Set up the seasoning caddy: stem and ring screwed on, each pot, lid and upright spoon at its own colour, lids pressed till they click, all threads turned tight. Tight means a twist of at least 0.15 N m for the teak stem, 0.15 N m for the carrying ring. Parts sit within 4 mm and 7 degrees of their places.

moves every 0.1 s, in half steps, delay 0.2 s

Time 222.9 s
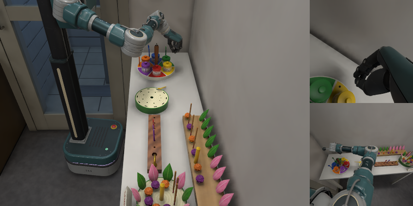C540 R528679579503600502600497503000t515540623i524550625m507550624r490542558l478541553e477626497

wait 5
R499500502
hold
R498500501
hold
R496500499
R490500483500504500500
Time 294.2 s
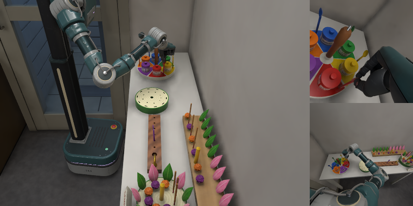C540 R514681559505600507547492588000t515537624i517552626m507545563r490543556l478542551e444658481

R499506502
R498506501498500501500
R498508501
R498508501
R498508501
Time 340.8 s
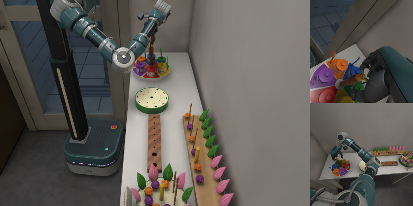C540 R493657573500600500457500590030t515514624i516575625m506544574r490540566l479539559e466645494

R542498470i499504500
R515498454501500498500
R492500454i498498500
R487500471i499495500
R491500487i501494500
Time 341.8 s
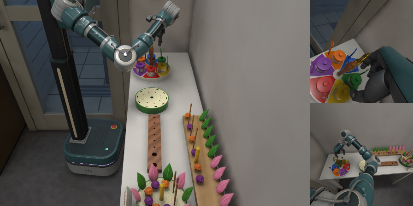C540 R503657567500600500456499590032t515514624i514579625m506544574r490540566l479539559e467642493

R476500495
R456500494i501500500
R448500506i501501500
R452500528i501503500
R476500549
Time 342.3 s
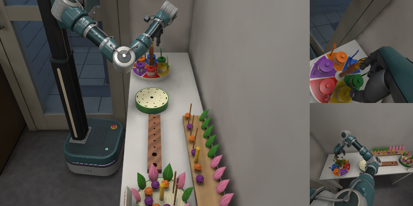C540 R499657566500600500456500590030t515514624i515576625m506544574r490540566l479539559e465644490

R502502557i500505500
R532500547
R549500524i498504500
R551500496
R542500470
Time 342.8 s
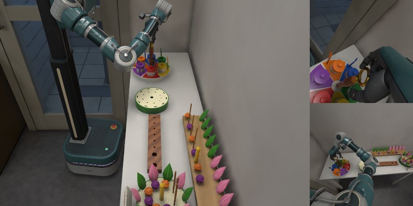C540 R497657576499600500455500589032t515514624i517579625m506544574r490540566l479539559e469644498

R517498457
R490498454i499497500
R484500468i500495501
Ri501493501
R494500500i502495501
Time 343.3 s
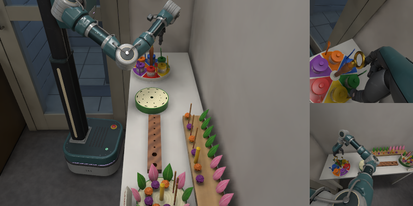C540 R503657568500600500456500590035t515514624i513584625m506544574r490540566l479539559e467643493

Ri502496500
hold
hold
R493500502498494499500i501500500
R490500499498488499500
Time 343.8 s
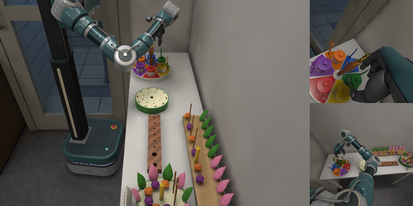C540 R502657567500600500456500590031t515514624i514577626m506544574r490540566l479539559e467643493

R488500499500484500500i501501500
R486500498499484502500i501502500
R485500502499484502500e507488498
R486500504500484500500i501503500e508482494
R486500506500484500500i501504500e507482496
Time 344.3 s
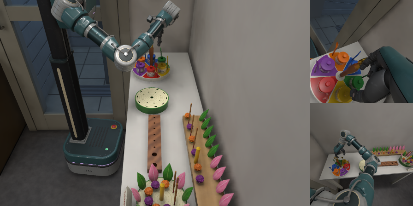C540 R501657566499600500448500585031t515514624i515576626m506544574r490540566l479539559e467642493

R488498507500484500500e507484498
R489500509500486500500i500504500e508486500
R490500512500488500500e508488502
R490500512498488499500i499503500e509486505
R490500512498488499500e509486505
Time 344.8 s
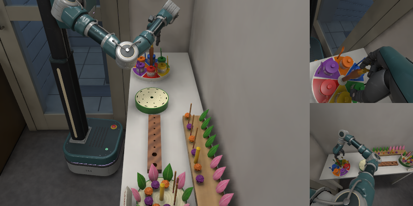C540 R498657567499600500436499577032t515514624i516578625m506544574r490540566l479539559e469638492

R492498514500488500500e509492507
R494498515500490500500i499504500
R496500515500490500500
R498500514500490500500
R496500513500490500500e508488509
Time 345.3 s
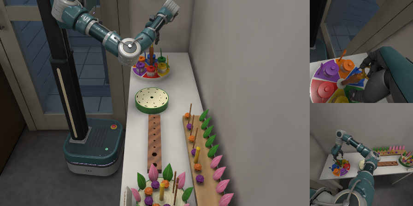C540 R496657570499600499428500570032t515514624i516579625m506544574r490540566l479539559e472635494

R496500513501490498500i499502500e511480505
R500500515501490498500e510484507
R502500515500492500500e511488512
R502498515500492500500i499501500
R500500515500490500500
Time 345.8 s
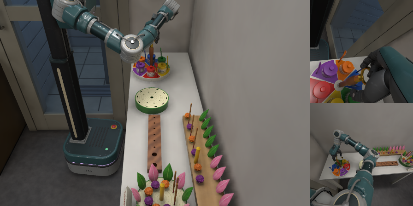C540 R496657573500600500421500562033t515514624i515581625m506544574r490540566l479539559e475632498

R500500515500490500500
R502500513500492500500
R505498512500492500500i500500499e509488513
R505498512500492500500e511482512
R505500512500490500500i500499500e511482513
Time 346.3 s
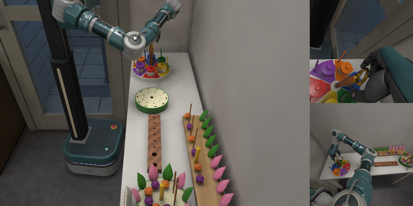C540 R497657576499600500416499555033t515514624i515581625m506544574r490540566l479539559e477630502

R505500512500490500500e509486513
R505500512500492500500e509486513
R504500509
R501500504500498500500i500499500
R499500502
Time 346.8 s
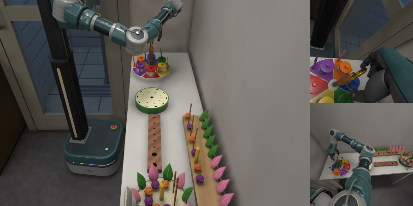C540 R498657578499600500412499548032t515514624i515580625m506544574r490540566l479539559e479626505

hold
Ri499498500
R495500503499490498500e505488504
R493502502499478498500e510474507
R491502502500470500500e512468510
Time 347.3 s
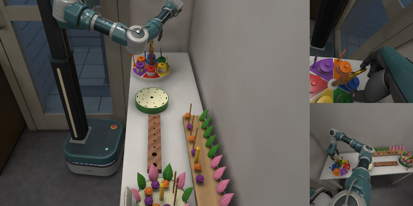C540 R498658578499600500412499547032t515514624i515580625m506544574r490540566l479539559e479626505

R491504502500470500500i501500500e511468512
R492502500500480500500i501501500e508478509
hold
hold
hold
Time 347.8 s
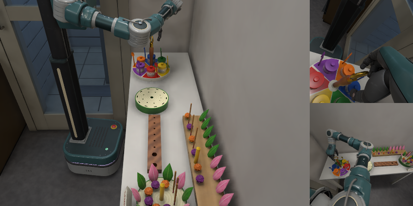C540 R497658578500600500404500526032t515514624i515579625m506544574r490540566l479539559e482619507

Rt500502500i500498500
R495502503t500507500i500493500
R493502502t500512500i500488500
R491504502t500511500i500488500
R489504501t500510500i500488500
Rt500509500i500495500
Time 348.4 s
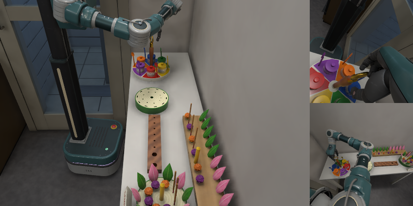C540 R496659578500600500404500527019t515522624i515571625m506543574r490540566l479539559e481620506

Rt500503500i500495500
Rt500503500
Rt500501499i500496499
Rt500501500i500499500
Rt500501500i500498500
